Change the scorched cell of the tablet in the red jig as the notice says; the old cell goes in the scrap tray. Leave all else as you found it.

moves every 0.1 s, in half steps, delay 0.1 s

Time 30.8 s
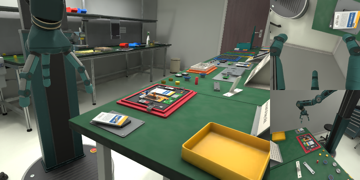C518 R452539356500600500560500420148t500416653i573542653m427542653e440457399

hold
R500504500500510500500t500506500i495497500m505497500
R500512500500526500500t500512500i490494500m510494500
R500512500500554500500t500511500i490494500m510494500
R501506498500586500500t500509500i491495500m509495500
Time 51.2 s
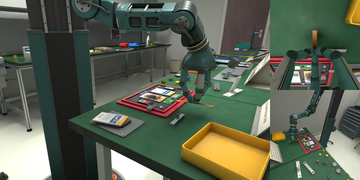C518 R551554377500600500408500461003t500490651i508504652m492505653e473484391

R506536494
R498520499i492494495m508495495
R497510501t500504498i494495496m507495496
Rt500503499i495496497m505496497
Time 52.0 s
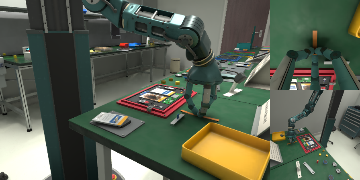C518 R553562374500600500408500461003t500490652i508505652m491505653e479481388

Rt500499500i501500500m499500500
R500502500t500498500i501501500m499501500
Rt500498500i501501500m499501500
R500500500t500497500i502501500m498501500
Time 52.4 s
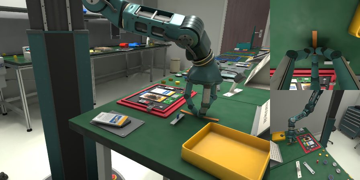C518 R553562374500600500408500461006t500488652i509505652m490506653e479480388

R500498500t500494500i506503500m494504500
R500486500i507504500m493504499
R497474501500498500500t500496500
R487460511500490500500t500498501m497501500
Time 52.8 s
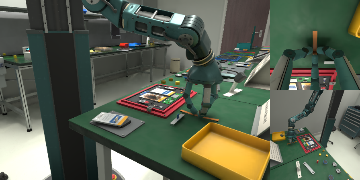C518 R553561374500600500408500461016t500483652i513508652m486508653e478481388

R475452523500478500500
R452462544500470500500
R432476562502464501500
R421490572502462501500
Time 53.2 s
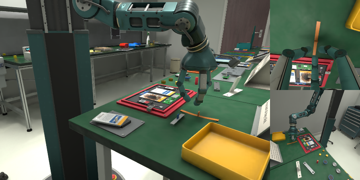C518 R547552379501600500415500448022t500481653i517510652m483510652e470485392

R421498572500462500500
R428502569499464502500
R436504558501470503500
R455506541502480501500
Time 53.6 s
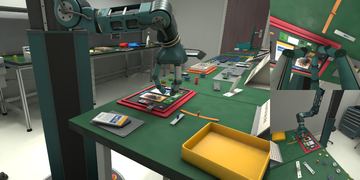C518 R531551395501600499432500426022t500481653i517510652m483510653e455491399

R474506524502490501500
R488504512
hold
hold
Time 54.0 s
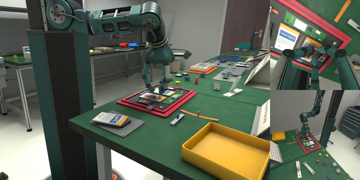C518 R524552401500600500440500420022t500481653i517510652m483510653e449492401

hold
R498506499
R498514499
R500522500
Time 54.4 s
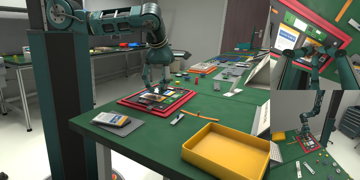C518 R524553401500600500440500420022t500481653i517510652m483510653e449492401

R502526501
R500522500
R500514500
hold
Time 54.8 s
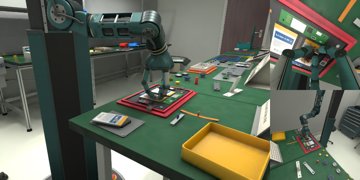C518 R524558401500600500440500420022t500481653i517510652m483510653e449492400

hold
hold
Rt500499500i488493498m512493498
hold
Ri489494498m511493498
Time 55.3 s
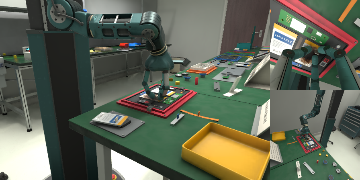C518 R524558401500600500440500420015t500481653i512507652m488507652e449492400

Ri494497498m506497498
Ri492495496m508496496
Ri488493494m511494494
Ri485492492m514492492
R500500500i483490489m516491489
Ri482489487m518490488
Rm518489487
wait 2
R500492500
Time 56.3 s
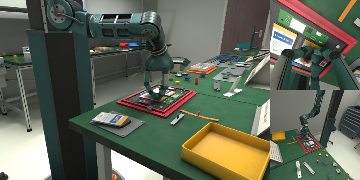C518 R524558401500600500440500420007t500480653i506504652m493504652e449492400

R500480500
R501466494500508500500
R504458486500518500500
R508462466500528500500
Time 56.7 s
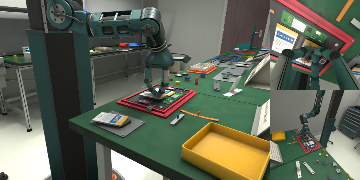C518 R524554400500600500438500422007t500480653i506504652m493504652e449492401

R514470448500534500500
R519480435500538500500
R520490430500538500500
R519496428500538500500
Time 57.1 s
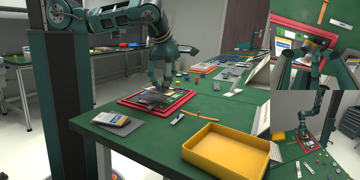C518 R527548390500600500421500439007t500480653i506504652m493504652e450492399

R519498428500538500500
R519500428497538501500
R519500428497538501500
R519498428500538500500
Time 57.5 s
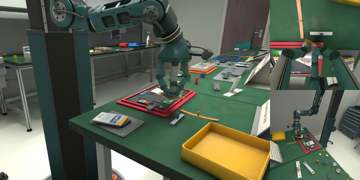C518 R531547375500600500407500464007t500480653i506504652m493504652e455491395

R519500428500538500500
R519500428498538499500
R519498428498536499500
R519498428498536499500
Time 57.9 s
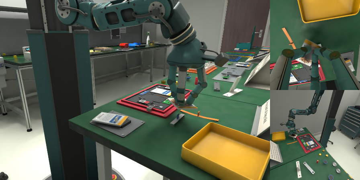C518 R535547359500600501400500492007t500480653i506504652m493504652e460489390

R519498428498538499500
R519500428500538500500
R519500428500538500500
R520500430498538499500
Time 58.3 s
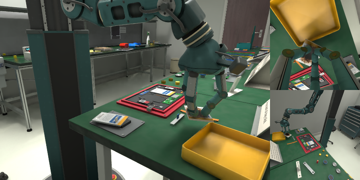C518 R539547343500600501402500520007t500480653i506504652m493504652e467485383

R518500434497534501500
R513502450499524502500
R507502467500512500500
R502502485498504499500
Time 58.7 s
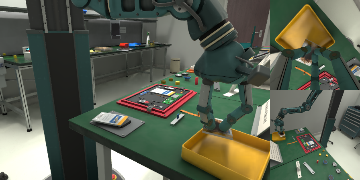C518 R543548329499600501410499543007t500480653i506504652m493504652e475479375

hold
hold
hold
R500508500
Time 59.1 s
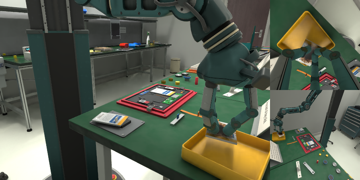C518 R543548327500600500411500545007t500480653i506504652m493504652e476478374

R500520500
R500534500
R500544500
R502538501
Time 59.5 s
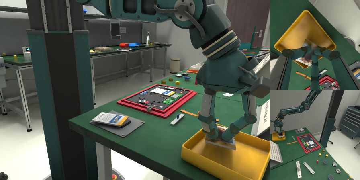C518 R543552327500600500411500545007t500480653i506504652m493504652e477477373

R500526500
R500518500
R500512500
R500506500
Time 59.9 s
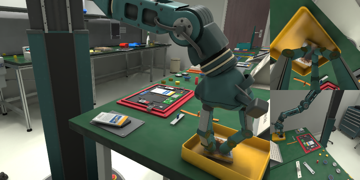C518 R544559327500600500411500545007t500480653i506504652m493504652e480474371

hold
hold
hold
R498502499i499499499m502499499
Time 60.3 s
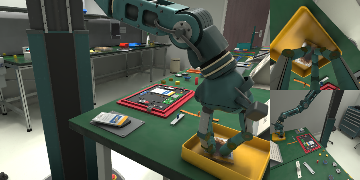C518 R544560327500600500411500545007t500480653i506504652m493504652e480474371

Ri499500500m501500500
R500502500t500499500i501500500m499500500
Rt500498500i501500500m499500500
Rt500497500i501501499m499501499
Rt500496500i502501500m498501500
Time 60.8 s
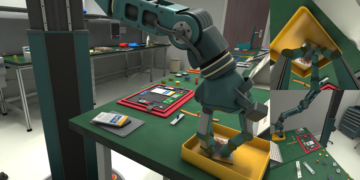C518 R544560327500600500411500545011t500479653i508505652m491505652e480474371

Rt500495500i510506500m490506500
Rt500498500i513507500m488507500
Rt500501499i509505500m492505500
R500496500t500502500
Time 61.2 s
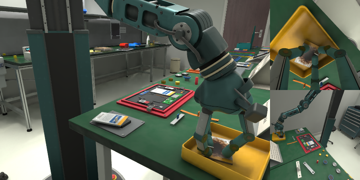C518 R543561327500600500411500545027t500475653i517510652m483510652e480474371

R500492500t500503500i500500501m500500501e499494502
R500492500e500490500
hold
hold
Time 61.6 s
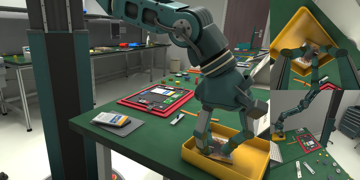C518 R543559327500600500411500545028t500478653i519511653m481511653e480473371

hold
R501486498t500502500i498499500m502499500
R500474500t500503499i495497498m504497498
R496464502500494500500t500510495i487492493m513492493
R490458506500484500500t500503499i496498498m504498498
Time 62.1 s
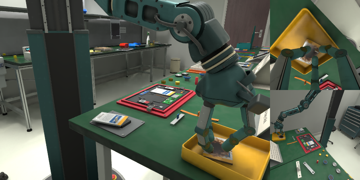C518 R544556327500600500411500545024t500480652i517510652m483510652e479474372

R480462511500474500500t500499502i503502502m497502502
R472474516502466501500t500496503
R465484521502464501500
R458490524500462500500t500499500
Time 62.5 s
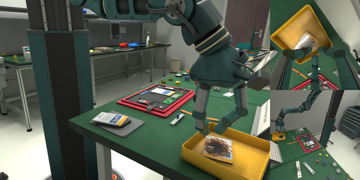C518 R540549329500600500404500528019t500481652i515509652m485509652e472479375

R456496528500462500500
R455496525502464501500
R455498525502464501500
R454500527502462501500
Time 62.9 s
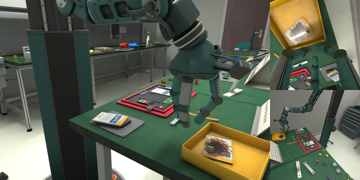C518 R530547335500600500400500500022t500481652i516510653m483510652e464484379

R456502528502462501500
R457502526500464500500
R455500525500464500500
R454500527502464501500
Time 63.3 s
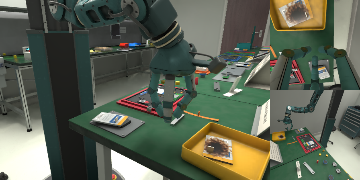C518 R521547341500600500404500472022t500481652i517510653m483510653e457487383

R454500527502462501500
R455500525502462501500
R455500525502464501500
R457500526500464500500
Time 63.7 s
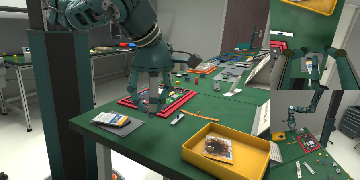C518 R511547346500600500416500446022t500481652i517510653m483510653e452489386

R454502527500464500500
R454502527501462503500
R457504526501462503500
R457508526500464500500
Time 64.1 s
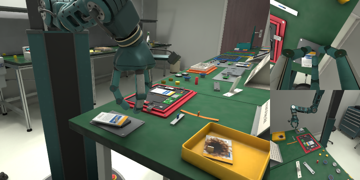C518 R501547352500600500434500425022t500481652i517510653m483510653e448490390

R459512522500464500500
R465514521502464501500
R475518515502472501500
R486520508501482503500
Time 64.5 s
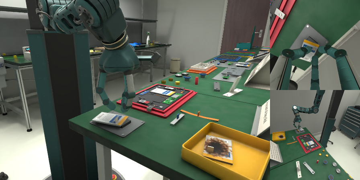C518 R492550357501600500457500410022t500481652i517510653m483510653e444491394

R495512504
R500504500500498500500
R500500500
hold
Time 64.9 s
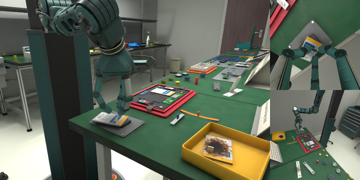C518 R490552358500600500465500406022t500481652i517510653m483510653e444491394

R500500500
R500506500
R500512500
R500520500
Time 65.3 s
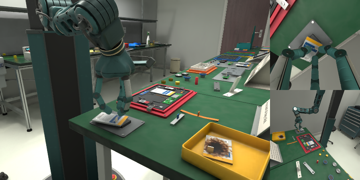C518 R490553359500600500465500407022t500481652i517510653m483510653e444491394

R500524500
R500522500
R500514500
R501506498
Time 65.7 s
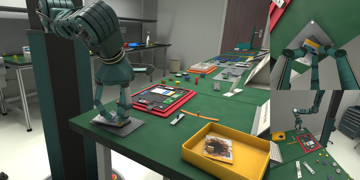C518 R490558359500600500465500406022t500481652i517510653m483510653e445491394

hold
R500500500
hold
Ri491495500m509495500
Ri488493498m512493498
Ri488493497m512493497
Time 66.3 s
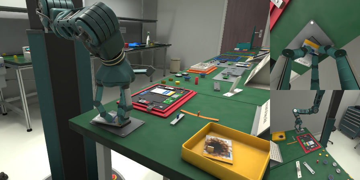C518 R491558358500600500465500407021t500481652i516509653m484509653e445491393

Ri493496497
Ri494496496m507496496
Ri491495494m510494494
Ri488493492m513492492
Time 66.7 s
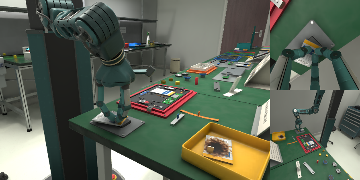C518 R490558358500600500465500407008t500481652i508504652m492504652e445491394

Ri485491490m516491490
Ri483490489m517490489
Rm517490488
hold
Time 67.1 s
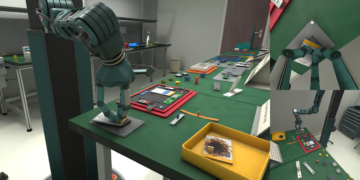C518 R490558358500600500465500407007t500481652i507504651m493504651e445491394

hold
R500492500
R502482504
R513474517500504500500
R528470535500510500500
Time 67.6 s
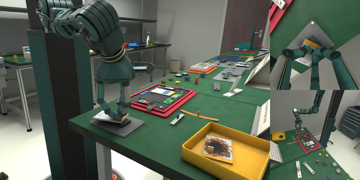C518 R491556359500600500464500407007t500481652i507504651m493504651e444491394

R546476559500512500500
R561484577500514500500
R568494586500516500500
R569498589500516500500
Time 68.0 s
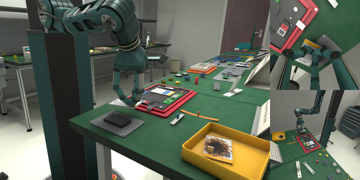C518 R502551373499600500455500411007t500481652i507504651m493504651e443491398

R569500589501516498500
R568502586501516498500
R563506578501516498500
R556508570501514498500
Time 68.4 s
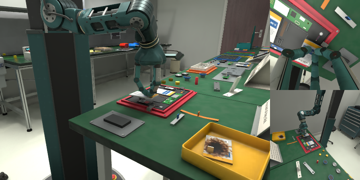C518 R516552392499600500445499417007t500481652i507504651m493504651e445491400

R539512548501508498500
R521514524501504498500
R507512508
R502504501501502498500
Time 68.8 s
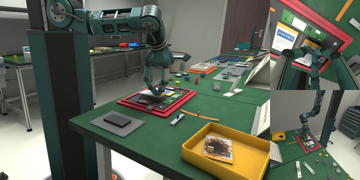C518 R523554401499600500440499420007t500481652i507504651m493504651e449491400

hold
hold
R499504497507500500500
R499506495513500501500
